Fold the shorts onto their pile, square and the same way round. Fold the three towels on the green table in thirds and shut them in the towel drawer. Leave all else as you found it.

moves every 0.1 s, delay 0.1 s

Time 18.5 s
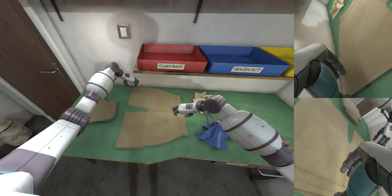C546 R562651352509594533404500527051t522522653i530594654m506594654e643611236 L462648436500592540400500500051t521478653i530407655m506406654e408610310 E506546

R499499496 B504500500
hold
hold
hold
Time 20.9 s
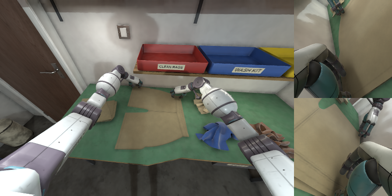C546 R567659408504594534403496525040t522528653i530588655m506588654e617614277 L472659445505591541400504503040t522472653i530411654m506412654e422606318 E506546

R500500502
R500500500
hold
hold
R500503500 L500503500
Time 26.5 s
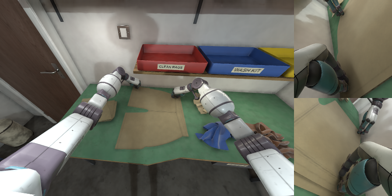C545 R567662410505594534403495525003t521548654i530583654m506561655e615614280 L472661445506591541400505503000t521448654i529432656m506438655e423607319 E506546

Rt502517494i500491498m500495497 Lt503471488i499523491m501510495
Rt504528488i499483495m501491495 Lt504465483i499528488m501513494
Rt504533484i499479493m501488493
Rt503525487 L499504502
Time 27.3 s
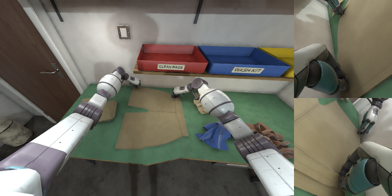C545 R567662410504594535403495525000t523560651i529579653m507554651e614615280 L472661445506591541400505503000t520444653i529434656m505440654e423607319 E506546

R502505501 L499507500
Lt505467484
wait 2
L499505498
L499502497
L499500497
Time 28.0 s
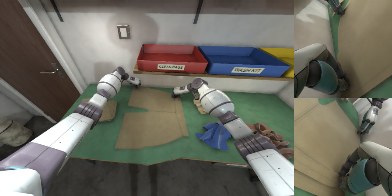C545 R567662410504594535403495525000t523560651i529579653m507554651e614615280 L472661445506591541400505503000t521444653i531434656m505441654e423607319 E506546

L499498497499500501500
L499496498499500501500
L500495499499501501500
L501496500
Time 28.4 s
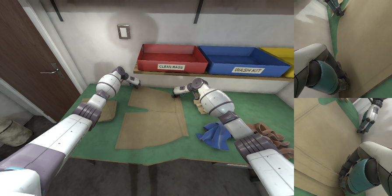C545 R567662410504594535403495525000t523560651i529579653m507554651e615615279 L472660443505591540400504503000t521444653i531434656m505442653e422608317 E506546

L501499500
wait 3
R502505501
L501502501
hold
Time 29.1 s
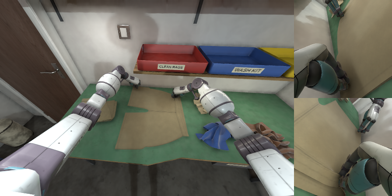C545 R567662410504594535403495525000t523560651i530579653m507554651e615615279 L472659443505592540400504504000t521444653i531434656m505442653e421607318 E506546

L501502501
hold
L501502500
hold
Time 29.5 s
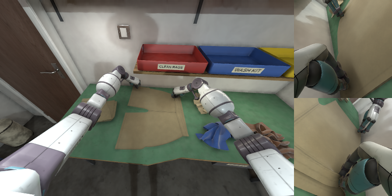C545 R567662410504594534403495525000t523560651i530579653m507554651e615615279 L472659443505592540400504504000t521444653i531434656m505442653e422607318 E506546

hold
hold
Lt500504500i499501499m500494501
hold
hold
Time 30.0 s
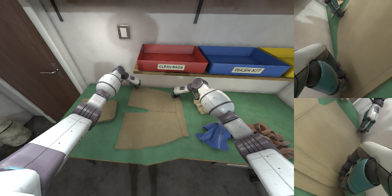C545 R567662410504594534403495525000t523560651i530579653m507554651e615615279 L472659443505592540400504504000t521446653i531434656m505440654e422607318 E506546

Lt500499499i499504498m500498500
Lt502486495i499511496m501504498
Lt503479492i499515494m501506497
R502502499 L500498500t504474489i499518492m501508496
R502500498 L500496498t503480492i499515493m500505497
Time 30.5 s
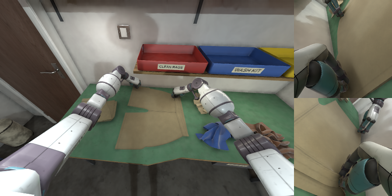C545 R567662410504594534403495525000t523560651i529579653m507554651e615615279 L472659443505592540400504504000t521446652i531435655m506438653e422607318 E506546

R501495495 L500493495t503483493i498513494m500504498
R500491493 L500490493t503482493i497513495m500505498
R500488492 L500488493500499499500t503479491i497515493m501505497
R500488492 L499489493t503481493i498515494m501505498
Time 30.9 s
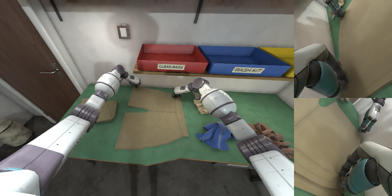C546 R567659407505594534403496526000t523560651i529579653m507554651e616614277 L472655441505592540400504504000t520446652i531435655m505438653e419608316 E506546

R500490493 L499492493t503485494i499513495m501503498
R500492494 L500492495t504481493i500515494m501505498
R500494496 L500494496500500500500t503487495i500511495m500503498
R500496497 L500496497i499511495
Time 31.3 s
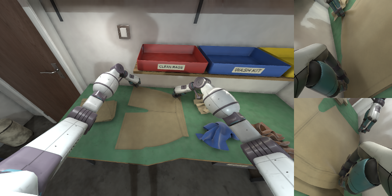C546 R567655404505594535403496526000t523560651i529579653m507554651e619614275 L472651438505592540400504503000t520445652i531435655m506438654e416610314 E506546

R500498498499500500500 L499498498
Lt503481492i498515494m501505497
R500500500 Lt504479491i498517493m501506497
Lt504478491
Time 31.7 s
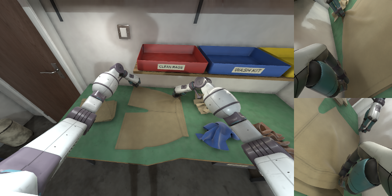C546 R567654404505594534403496526000t523560651i529579653m507554651e620613275 L472650437505591540400504503000t520445652i530435655m506438653e415610313 E506546

Lt504479491
Lt504480492i500517493
L500500500t504481492i500516493
L500499500
hold
Lt504479491i500517493
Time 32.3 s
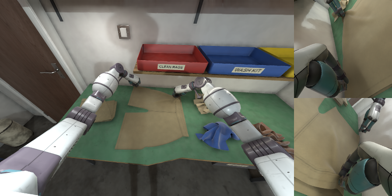C546 R567654404505594534403496526000t523560651i529579653m507554651e620613275 L472650437505591540400504503000t520445652i529435655m506438653e415610313 E506546

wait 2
Lt504480492i499516493
Lt504481492
Li498515494m500505498
hold
Lt503482493i497514494
Lt503486495i498512495m501503498
Lt503487495i498511495
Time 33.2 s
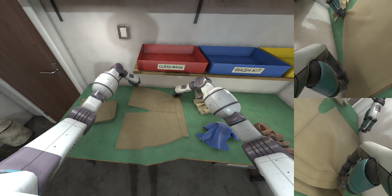C546 R567654404505594534403496526000t523560651i529579653m507554651e620613275 L472650437505592540400504503000t520445652i530435655m506438653e415610313 E506546

Lt503488496i499511496m501503499
Lt503484494i499513495m500504498
Lt503483493i499515494m500505498
Lt503488496i499511496m500503499
Lt503489496i499510496
Lt503490496
Lt502492497i499508497m500502499
Lt503491497i499509497
Lt503485495i499512495m500503498
Lt503486495i500512495
Lt503490497i500509497m501502499
Lt503489496i500509496
Li499510496
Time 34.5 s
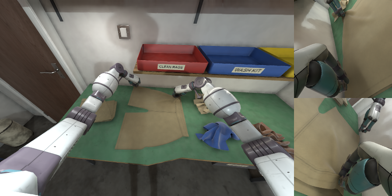C546 R567654404505594534403496526000t523560651i529579653m507554651e620613275 L472650437505592540400504503000t520446652i530435655m506438654e415610313 E506546

Lt502490496i499509496
Lt503486495i499512496m500504498
Lt503484494i499513495
Lt503483493i499514494m500505497
Lt502490496i499509496m500502498
Lt503488496i498510496m500503499
Lt504482493i498515494m500505498
Lt504478491i498517493m501506497
Lt503488496i499511496m501503498
Lt503491497i499509497m501502499
Lt503489496i499510496
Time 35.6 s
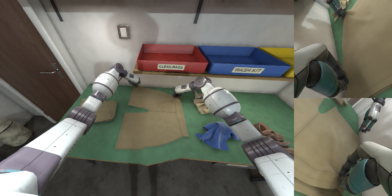C546 R567654404505594534403496526000t523560651i529579653m507554651e620613275 L472650437505592540400504503000t520445652i530435655m506437654e415610313 E506546

hold
Lt503490496i499510496
Lt503488496i500511496m500503498
Lt503487495i500512495m500504498
Lt503484494i499513495
Lt503486495i499512495
Li499512495
Lt503487495i499512495
Li499511495
hold
Lt504485494i499513495
Lt504481493i499516494m500506497
Lt504481492
Lt503486495i499513495m501504498
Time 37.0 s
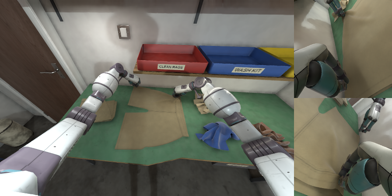C546 R567654404505594534403496526000t523560651i529579653m507554651e620613275 L472650437505592540400504503000t520445652i530434655m506437654e415610313 E506546

Lt503493498i499508497m501501499
hold
Lt503490496i500509496m500503498
Lt503489496i499510496
Lt503487495i499512495m500504498
Lt504482493i499515494m501505498
Lt504483493i499514494
Lt504484494
Lt503486495i499513495m500504498
Lt504484493i499514494m500505497
Lt504485495i499513495
Lt503487495i499512495m500504498
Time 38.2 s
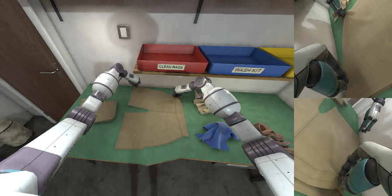C546 R567654404505594534403496526000t523560651i529579653m507554651e620613275 L472650437505592540400504503000t520445652i529435655m506437654e415610313 E506546

Lt504483493i500515494m501505497
Lt504486495i500512495m501504498
Li499512495
Lt503485494i498513495
Lt503484494i498514495m500505498
hold
Lt503488495i499512495m500504498
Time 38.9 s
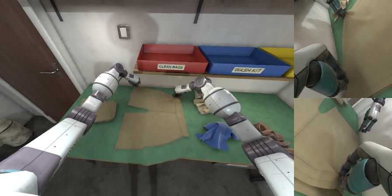C546 R567654404505594534403496526000t523560651i529579653m507554651e620613275 L472650437505592540400504503000t520445652i529434655m506437654e415610313 E506546

Lt503493498i500508497m500502499
Lt503493498
Lt503489496i500510496m500503498
Lt503490497i500509497m500502499
hold
Lt503489496i499510496m501503499
Lt502494498i499507497m501501499
Lt502498499i499504498m500499500
L500500501t502512501i500491500m500486501
L500500502499500500500t501527502i501478501m500474502
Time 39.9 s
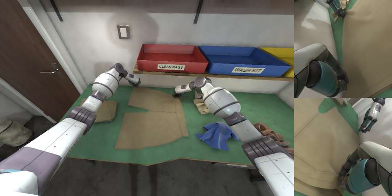C546 R567654404505594534403496526000t523560651i529579653m507554651e620613275 L472650437505592540400504503000t520446652i530434655m506436654e415610313 E506546

L500501502497500500500t502532501i501476500m500469501
L500501502497500500500t500527500i499477499m500479499
L501501503497500500500t500514499i499486499m500489499
L501502503497500499500
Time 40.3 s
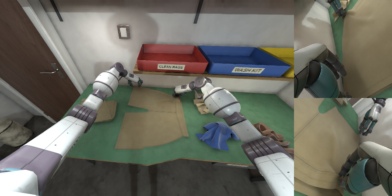C546 R567654404505594534403496526000t523560651i529579653m507554651e620613275 L471650438505593537400504503051t521478654i530408655m506405655e416609315 E506546

L501502503497500499500t500502500
L500502503497500500500
L500502503497500500500
L499504502497500500500
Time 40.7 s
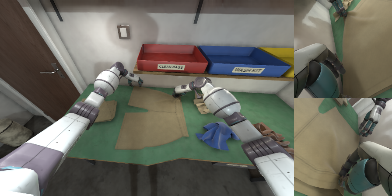C546 R567654404505594534403496526000t523560651i529579653m507554651e620613275 L472651440506594533400505502058t521482653i530403655m506403655e419606318 E506546

L500504503497500500500
L501503503498500500500
L501503503497500500500
L500505503497500500500
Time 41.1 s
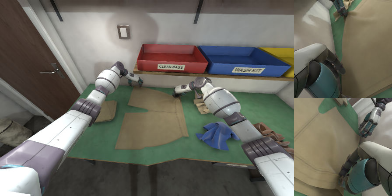C546 R567654404505594534403496526000t523560651i529579653m507554651e620613275 L472653440506596529400506502058t521482653i530403655m506403655e422603320 E506546

L500503504497501500500
L500505502
L501504502498500500500
L500505502
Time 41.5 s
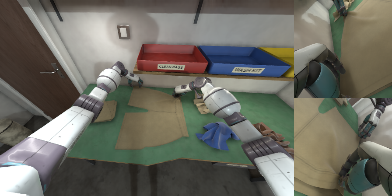C546 R567654404505594534403496526000t523560651i529579653m507554651e620613275 L472655442507597525400506503058t521482653i530403655m506403655e425599323 E506546

L500506503
L500508502
L500507503
L500506502
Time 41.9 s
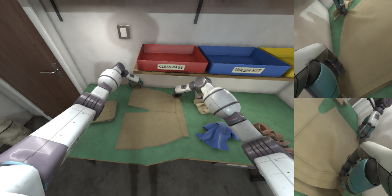C546 R567654404505594534403496526000t523560651i529579653m507554651e620613275 L472658443507597524400506503058t521482653i530403655m506403655e428596325 E506546

L501504502
L501503501
hold
hold
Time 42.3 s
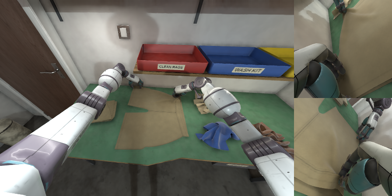C546 R567654404505594534403496526000t523560651i529579653m507554651e620613275 L472659443507597524400506503058t521482653i530403655m506403655e430595326 E506546

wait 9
L500501500
L500502500
L500503501
L500503501
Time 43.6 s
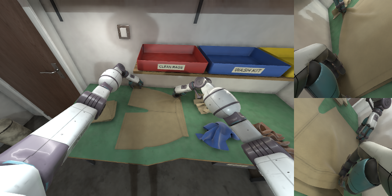C546 R567654404505594534403496526000t523560651i529579653m507554651e620613275 L472660443507597524400506503058t521482653i530403655m506403655e430595326 E506546

L500503501
L500504501
L500504501
L500505500
